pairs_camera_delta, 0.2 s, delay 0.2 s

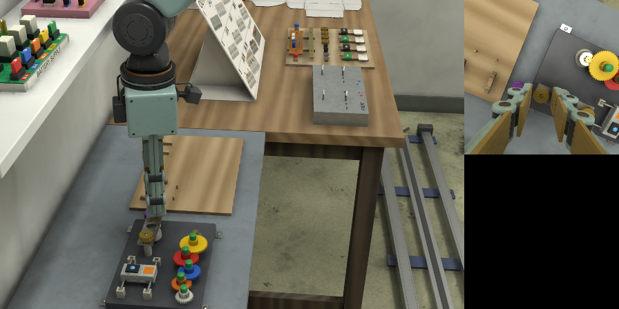R -140 80 1151, -2 85 53, 18 53 -83, 32. Base. Camera 759, 0 -85 -53

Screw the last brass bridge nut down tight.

position x=+0 y=-2 z=-1 rotation rx=+0.3 ry=-15.1 rz=-9.5 | base forward=+0 left=+0 turn_left=+0.0
